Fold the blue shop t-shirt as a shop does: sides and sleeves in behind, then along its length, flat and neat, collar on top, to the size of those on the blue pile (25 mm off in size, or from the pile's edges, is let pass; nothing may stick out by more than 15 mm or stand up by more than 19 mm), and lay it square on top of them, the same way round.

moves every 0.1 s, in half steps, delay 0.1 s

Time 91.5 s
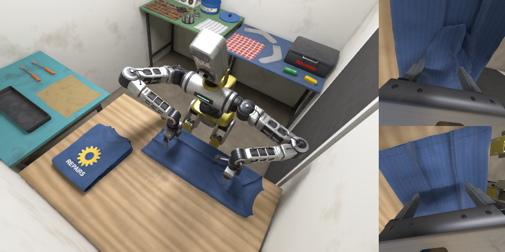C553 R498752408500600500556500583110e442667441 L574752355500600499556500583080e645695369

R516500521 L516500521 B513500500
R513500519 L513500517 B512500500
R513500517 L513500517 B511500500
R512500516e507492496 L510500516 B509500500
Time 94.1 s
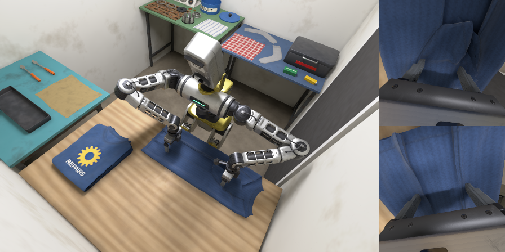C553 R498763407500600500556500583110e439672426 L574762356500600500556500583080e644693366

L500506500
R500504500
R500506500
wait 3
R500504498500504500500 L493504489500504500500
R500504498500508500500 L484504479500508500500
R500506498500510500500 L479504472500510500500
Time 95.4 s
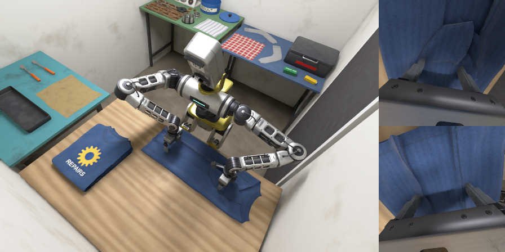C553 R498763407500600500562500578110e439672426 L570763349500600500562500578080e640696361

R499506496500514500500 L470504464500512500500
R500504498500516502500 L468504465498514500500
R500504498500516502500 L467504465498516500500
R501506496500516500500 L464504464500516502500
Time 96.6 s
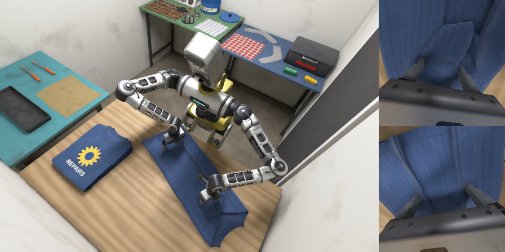C553 R499763405500600500585500553110e439674425 L547763327500600500585500553080e616705346

R508506498500520500500 L450504471500520500500
R508506498500522500500e512498489 L448504472498520500500
R508504498502522500500e508498492 L446506474498520500500
R508506498502522500500 L445504477500520500500
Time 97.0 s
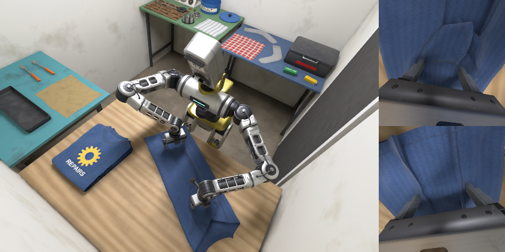C553 R501763405500600500592500540110e440674424 L536763320500600500592500539080e605706342

R508506498500520500500 L448504482500520500500
R506504499500512500500 L467506490500514502500
hold
R502506500500502500500 L498504499
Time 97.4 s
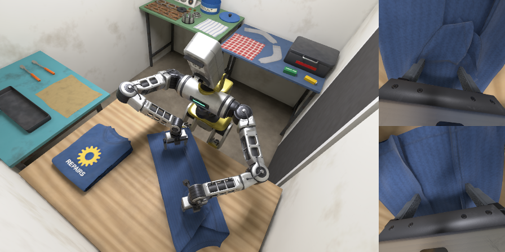C553 R502763404500600500596500528110e441674423 L527763316500600500596500527080e595707340

hold
hold
R504506501500510500500 L476508494498508500500
R511506501500518500500 L453510487498518500500
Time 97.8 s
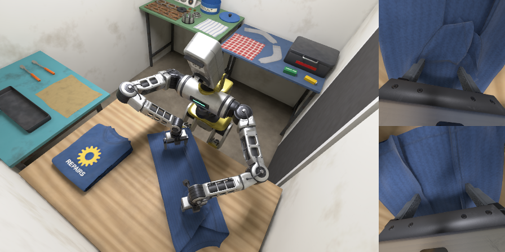C553 R502763404500600500596500526110e441674422 L526763316500600500596500526080e595707340

R513506501500522500500 L443510487500522500500
R513504501502522500500 L444510491500522500500
R513506501502522500500 L444510498500520500500
R513506501500522500500 L444510500500520500500
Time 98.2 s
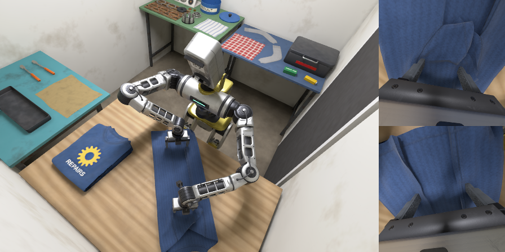C553 R505763405500600500600500509110e443675420 L513763313500600499600500510080e581707339

R513504501500520500500 L445510501500522500500
R513506503500520500500 L448510505500522502500
R513506503500520500500 L449510509500520502500
R513504503502520500500 L447510511500520500500
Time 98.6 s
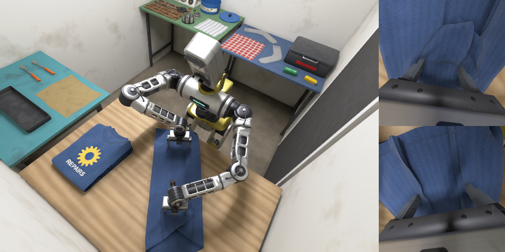C553 R508763405500600500600500495110e445675419 L502763314500600500600500495080e569707341

R513506503502520500500 L448510513500520500500
R513506503500520500500 L450510515500520500500
R514504505500520500500 L453510518500520500500
R514506505500520500500e514500488 L455510519500520502500
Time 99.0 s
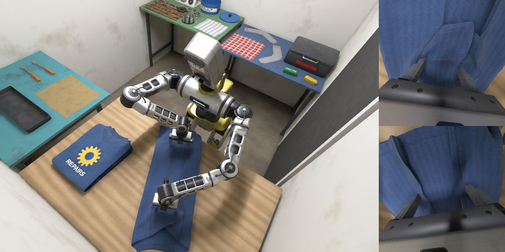C553 R510763406500600500598500482110e446676417 L493763316500600499598500482080e561706343

R514506505500518500500 L456510521500518502500
R514504505502518500500 L458510523500518500500
R512506505502518500500 L459510527500518500500
R512506505500516500500 L461510526500516500500
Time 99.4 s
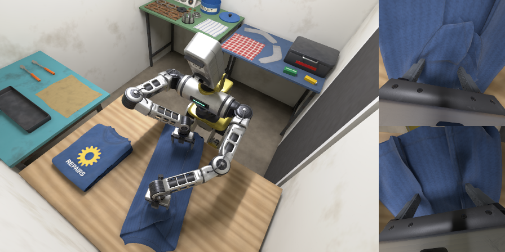C553 R513763407500600500595500469110e449676416 L484763319500600499595500469080e552705347

R512504505500516500500 L463510526502516500500e465494523
R510506506502516500500 L464510528502516500500
R510506506502514500500 L466510527500514502500
R510504506500514500500 L468510529500514502500
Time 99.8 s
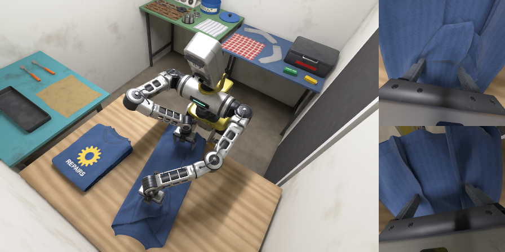C553 R515763408500600500591500458110e450676414 L477763324500600499591500459080e544704351

R509506504500512500500 L472512528502514500500
R507506504502512500500 L472510528502514500500
R505504505502512500500 L474510527500512500500
R505506505500512500500 L475512525500510500500
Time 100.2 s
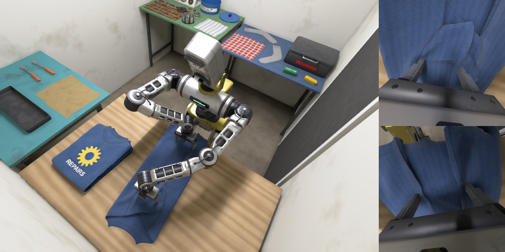C553 R517763409500600500586500449110e452677413 L470763330499600499586500449080e538704356

R505506505500510500500 L477512524502510500500
R505504505502508500500 L479512524502510500500
L487512516
hold
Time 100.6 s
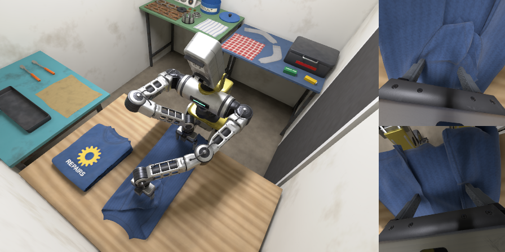C553 R518763410500600500583500445110e452677412 L466763333500600499583500445080e534703359

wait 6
R503506503 L500512508
R508506508 L503512514
R509504510 L506512515
R509504510 L508512515
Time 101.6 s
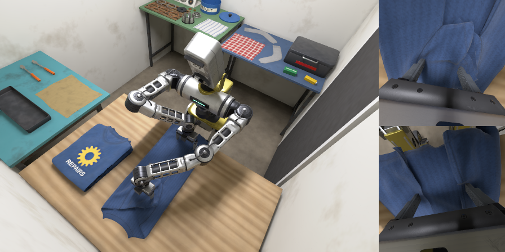C553 R519763411500600500583500445110e453678412 L466763335499600499583500445080e535704358

R509506510 L508512515
R509502510 L507508513
R506488509 L506494509
R503472505 L503478505
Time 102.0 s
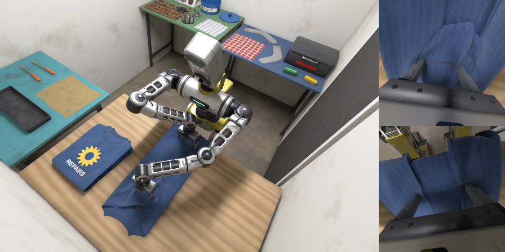C553 R520763412500600500583500444110e454678411 L467763336499600499583500445080e537704356

R500462502 L501466504
R496460499498502500490 L502460501500498502495
R478466495497502503500 L515460500497486505497e532480471
R461470493493500506489 L531462500496474507500
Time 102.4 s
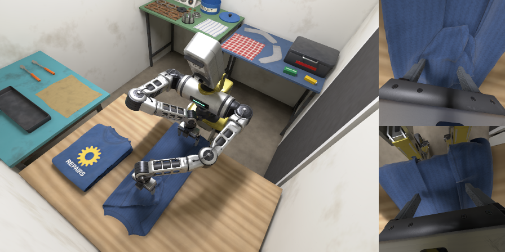C553 R520756413500600500583500444101e453673413 L468756337499600499584500445075e538702355

R453472493491498506500 L537464501494468508500
R451472494491500506490e467466543 L537464501494466508495
R449472494491500506500 L537464501494466508500
R451472494489500507490 L537464501494466510497
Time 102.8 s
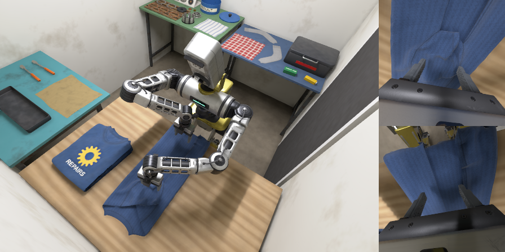C553 R509748411495600493583500444080e444665423 L476747338493600493595504468072e553699345

R451472492489500507500 L537464501494466510500
R453474493491500506500 L533468500496468507500
R472484497495500505500 L520480499497480503500
R491496498
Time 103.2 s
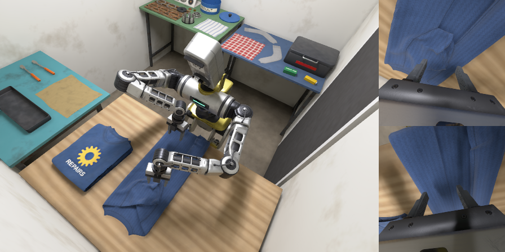C553 R500743409492599486583499444070e439662431 L483740338489599487599509489070e560698342

hold
L498502500502500500500
hold
R500500500
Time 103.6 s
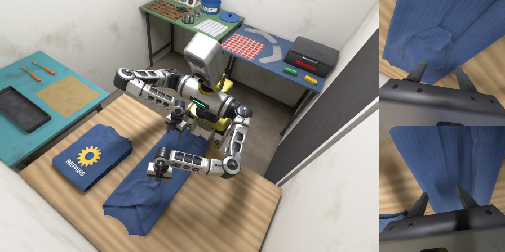C553 R499742409490598486583500444070e439662432 L484739338490599486599509492070e560697342

B496500500
B488500500
B479500500
B470500500
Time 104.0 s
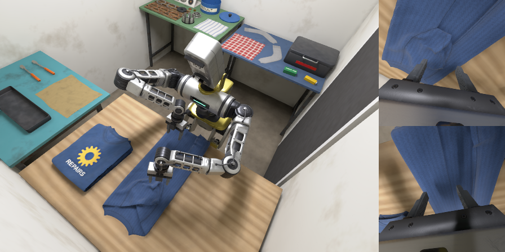C553 R500742411491599486583500444070e440662434 L485740340490599486599509492070e561697344

B462500500
B455500500
B449500500
B444500500
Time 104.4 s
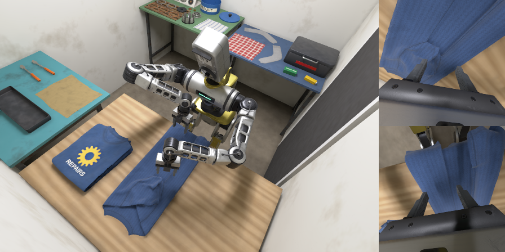C553 R509742424491599486583500444070e448662447 L493739353490599486599509492070e570697357

B439500500
B435500500
B432500500
B431500500
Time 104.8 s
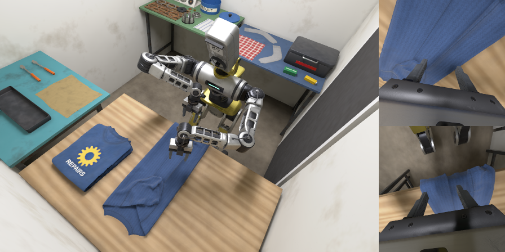C553 R523742446491599486583500444070e463662469 L508739375490599486599509492070e585697379

B430500500
B431500501
B433500501
B436500500
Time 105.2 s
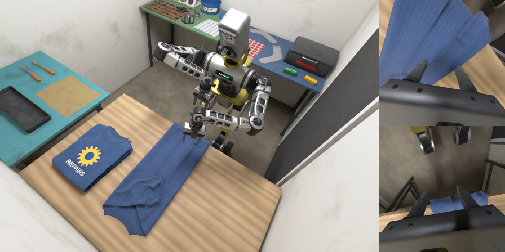C553 R540742471490598486583500444070e480662494 L525739400490599486599509492070e602697404

B439500500
B443500500
B449500500
B456500500
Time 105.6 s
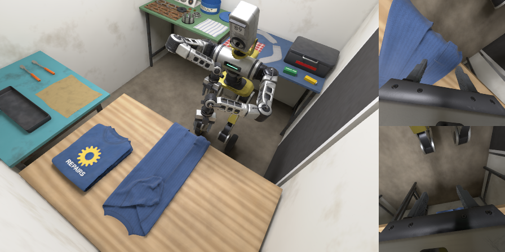C553 R557742496490598485583500444070e498662521 L542739425490599486599509492070e620697431

B464500500
B471500500
B479500500
B488500500
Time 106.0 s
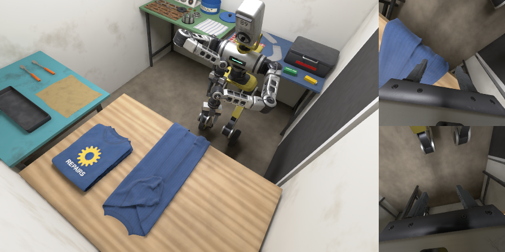C553 R565742508490598485583500444070e504662530 L549739437490599486599509492070e626697440

hold
L500502498500500500500
hold
hold
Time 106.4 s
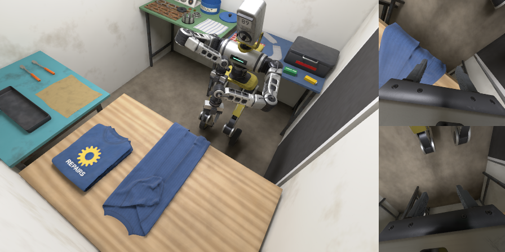C553 R566742510490598486583500444070e506662533 L551739439490598486599509492070e628697443

hold
hold
L506506499496490509503
L512512499490480519504
L516516498489476523500
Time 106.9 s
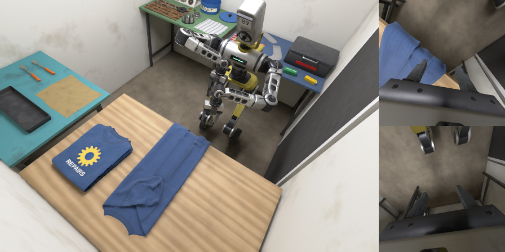C553 R566742510491598486583500444070e506662533 L552740439486598483599514497074e632699442

L514514499489476523503
L514514499489476521500
L514514499489476521500
L514514499489476523500
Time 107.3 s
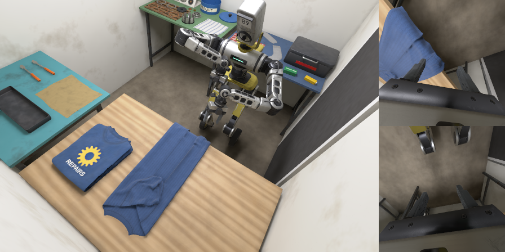C553 R566742510491599486583500444070e506662533 L555743439474592471594530513077e640703440

L516514498489476523504
L516514498489476521500
L516514498491478521500
L516512498491478523500
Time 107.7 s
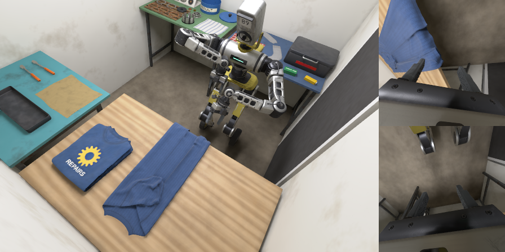C553 R566742510491599486583500444070e506662533 L558746438467585459586546525081e645707440

L518512498489476523504
L516512498489476521500
L516514498489478521500
L509516496487484524500
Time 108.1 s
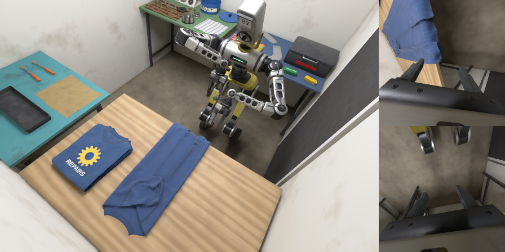C553 R566742510491598486583500444070e506662533 L562749438461575446571561534085e650712441

L500520494485490524500
L497522495485494522500
L497520495485496522500
L497520495485496524500
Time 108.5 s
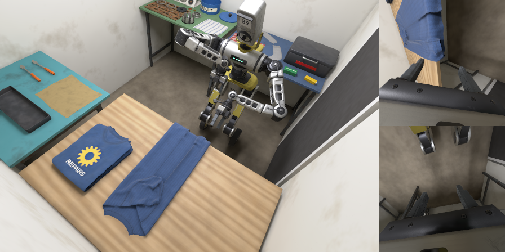C553 R566742510491598486583500444070e506662533 L563753437455561435556576532085e653719444

L497522495485496524500
L497520495485496524500
L499520494485496522500
L499520494485496522500
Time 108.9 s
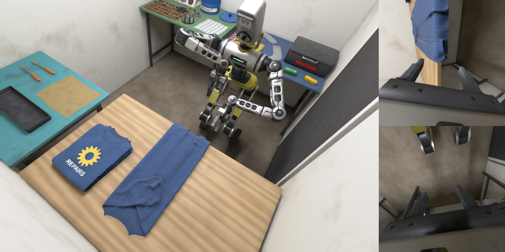C553 R566742510491598486583500444070e506662533 L562757436448544427540588525085e656726447

L497520495485496524500e503524514
L497520497485496524500
L499520496485496524500
L501520496485496524500
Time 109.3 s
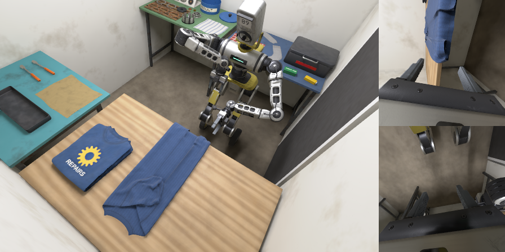C553 R566742510491598486583500444070e506662533 L561761435444526421524596515085e657732450

L499518496485496524500
L499518496485496522500
L501518496486496520500
L501512498491498515500
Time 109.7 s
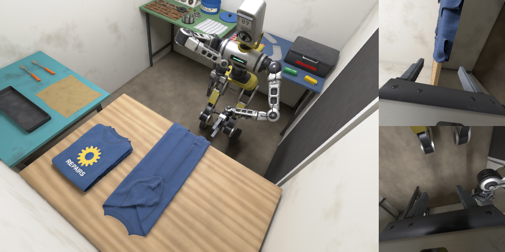C553 R566742510491598486583500444070e506662533 L561766434444506418506600504085e656738455

hold
hold
hold
R502500500
R508502500501498496500 L500500500
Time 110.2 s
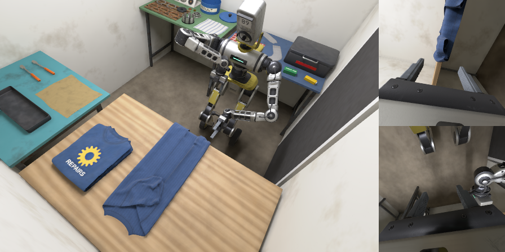C553 R566742510491598486583500444070e506662533 L562767434444499417500600500085e655740456

R519506501503496489500
R531510500506494482500
R546512501506492474500e493524496
R560512500506488468500e490528494
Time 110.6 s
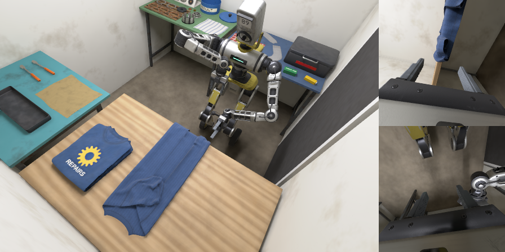C553 R570744510498599488584495447070e505665532 L562767434444500417500600500085e655740456

R570508499506486459500e489538497
R581502496504486451500e483550498
R589494492503488446500e486560495
R593484485500490440500e485564498
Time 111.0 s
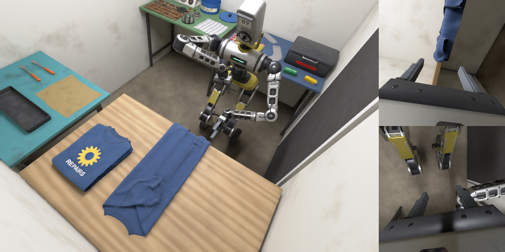C553 R588745510533594495583468455070e502676530 L562767434444500417500600500085e655740456

R593472477496494435500e486568501
R588460466491498430500e489572505
R579450453486504427500e490578509
R561444439480512429500e491584515
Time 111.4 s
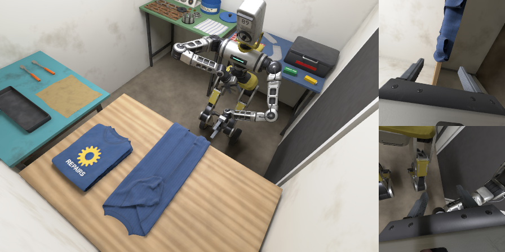C553 R605740506569572496565436459070e500687530 L562767434444500417500600500085e655740456

R541440424477522432500e493590520
R517442411473532435500e496592526
R488450402472542439500e501588531
R460466397474554447500e505586536
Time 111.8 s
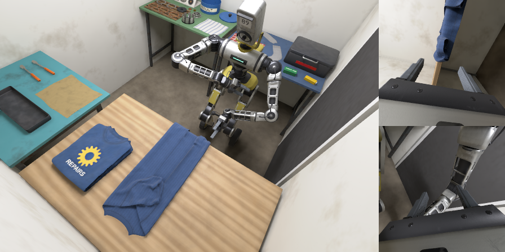C553 R615727491593527476518408465070e499705534 L562767434444500417500600500085e655740456

R433484395476562454500e510582539
R406504398477570467500e512574540
R384518405480574476500e512564540
R365536414486578487500e513554536
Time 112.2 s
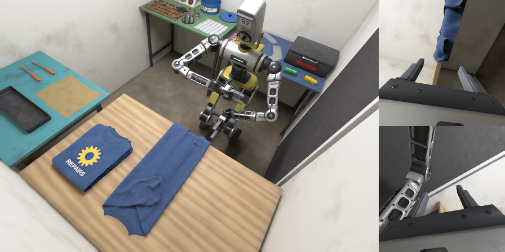C553 R600724465571486431471405488070e501726544 L562767434444500417500600500085e655740456

R354550429493580496500
R350562451499580502500
R352574475504576507500
R357580497509572510500
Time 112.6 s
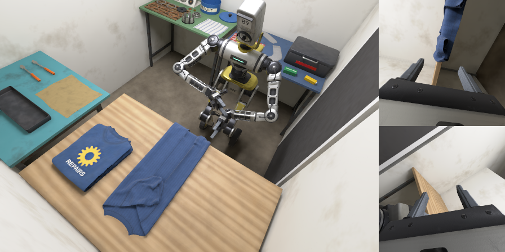C553 R573733452528481406468406509070e503733550 L562767434444500417500600500085e655740456

R367582513514568513500
R379578528516562515500
R394574537516556515500e512520524
R410566543518548514500
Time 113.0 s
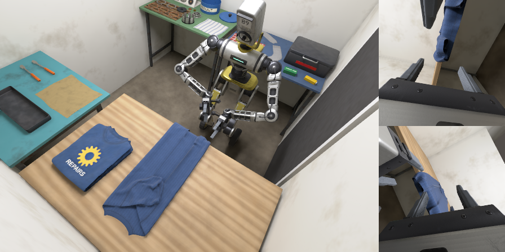C553 R541753454476491403485402513070e506741559 L562767433444500417500600500085e655740456

R428556543517540512500
R442546541515534511500
R455536534513526509500
R469524526510518506500
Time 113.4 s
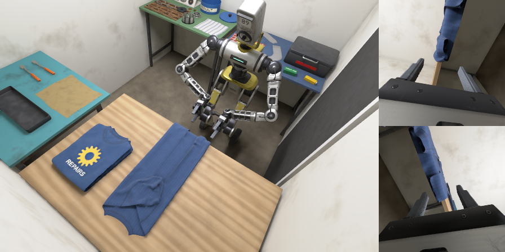C553 R526764463450498413498400504070e508744563 L562767434444500417500600500085e655740456

R483514515507512502500
R493506506
hold
hold
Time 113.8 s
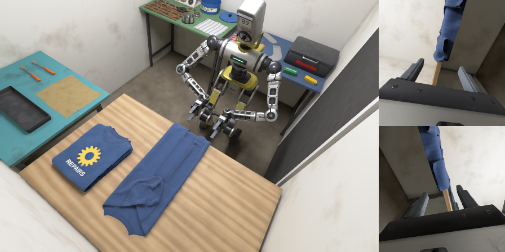C553 R523767465444500417500400500070e509745563 L562767434444500417500600500085e655740456

hold
R484500475500500500508 L484500487
R467502451500500502515 L468500473502498500500
R460504440e497488462 L463502466e466494496
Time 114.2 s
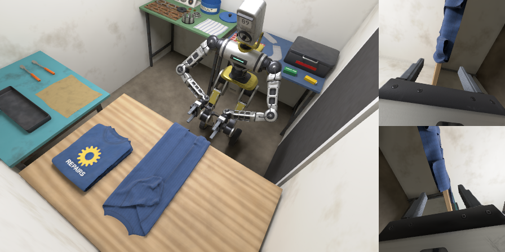C553 R520767462444500417500400500085e509745563 L559767432444500417500600500085e654740456

R461504444500498500500 L463502468
R465502451 L467500465
R468502456 L470500462
R471500458 L471500458
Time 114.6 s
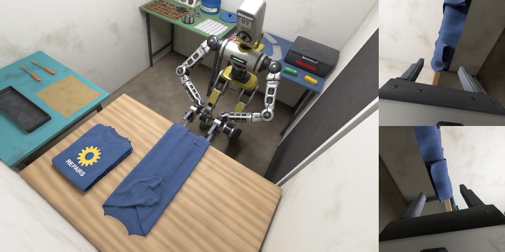C553 R512768450445500417501400500085e509743555 L552767424445500417500600500085e647739455

R471500458 L469500458
R471500460 L471500458
R472498462 L474498463
R484492477 L484492477e484488494
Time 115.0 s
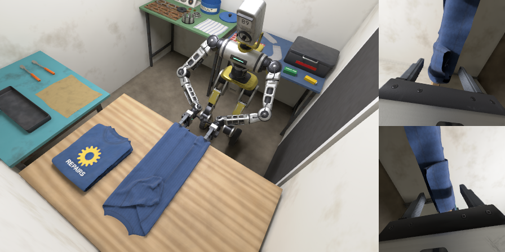C553 R506768441445500417501400500085e510741549 L546768414445500417500600500085e642738455

R497486495 L495486495
R501484504 L502484501
R501482504e490490500 L502482501
R503486505 L503486505
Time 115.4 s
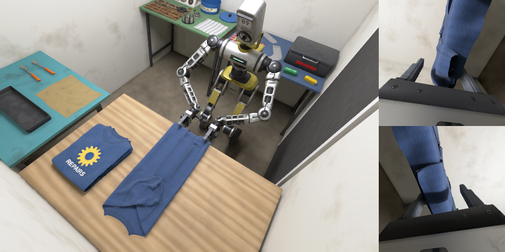C553 R505765439445500417500400500085e510740548 L545765413445500417500600501085e641736454

R506490509 L506490509
R509492510 L509494512
R509492510 L509494512
R507494511 L509492510
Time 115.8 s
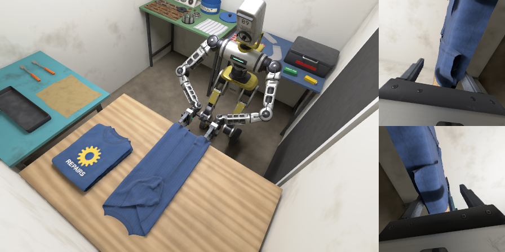C553 R507762441445500417500400500085e508739549 L546763415445501417500600501085e643735453

R507494511 L507492511
R507494511 L507494511
R507492511 L506492509
R506490509 L506490507
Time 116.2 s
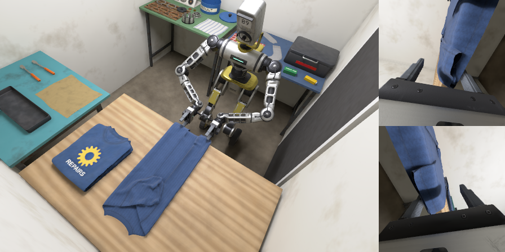C553 R508761443445500417500400500085e508739550 L547761417445501417500600501085e644735453

R505488505 L503488505
R503488503 L503486503
R503486503 L503486503
R503486503 L502486501
